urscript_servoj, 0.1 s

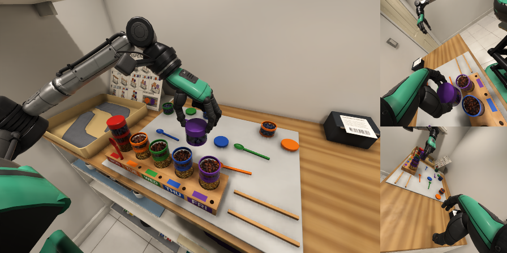R joints 95 78 -73 78 134 -83 -65, 496 -388 214, 9 24 -97, 36 90 25, 69, tips 15 5 124, 24 89 125, 6 89 126, -10 40 66, -21 40 59. L joints 82 71 -53 118 114 -80 -29, 404 187 208, 0 1 -100, -22 97 1, 49, tips 14 -15 124, 25 -79 125, 5 -79 125, -10 -42 56, -22 -41 51. Torso joints 234. Base. Head 29 31. Camera 139 43 438, 67 41 -61, 48 -88 -7
servoj([1.6635, 1.3604, -1.2690, 1.3596, 2.3383, -1.4565, -1.1379]) # right
rq_move(72) # right
set_thumb([0.015, 0.005, 0.124]) # right
set_index([0.024, 0.089, 0.125]) # right
set_middle([0.006, 0.089, 0.126]) # right
set_ring([-0.010, 0.040, 0.066]) # right
set_little([-0.021, 0.040, 0.059]) # right
servoj([1.4368, 1.2453, -0.9211, 2.0626, 1.9974, -1.3965, -0.4993]) # left
rq_move(125) # left
set_thumb([0.014, -0.015, 0.124]) # left
set_index([0.025, -0.079, 0.125]) # left
set_middle([0.005, -0.079, 0.125]) # left
set_ring([-0.010, -0.042, 0.056]) # left
set_little([-0.022, -0.041, 0.051]) # left
set_torso([0.234])
set_base([0.000, 0.000, 0.0000])
set_head([0.5008, 0.5436])

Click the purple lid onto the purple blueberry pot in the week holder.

servoj([1.6632, 1.3614, -1.2689, 1.3605, 2.3390, -1.4562, -1.1381]) # right
set_thumb([0.015, 0.004, 0.124]) # right
set_middle([0.007, 0.089, 0.126]) # right
servoj([1.4507, 1.1654, -0.9122, 2.0755, 2.0396, -1.4443, -0.5357]) # left
rq_move(165) # left
set_thumb([0.020, -0.067, 0.103]) # left
set_index([0.021, -0.050, 0.118]) # left
set_middle([0.005, -0.052, 0.116]) # left
set_ring([-0.011, -0.042, 0.056]) # left
set_base([0.000, 0.000, -0.0002])
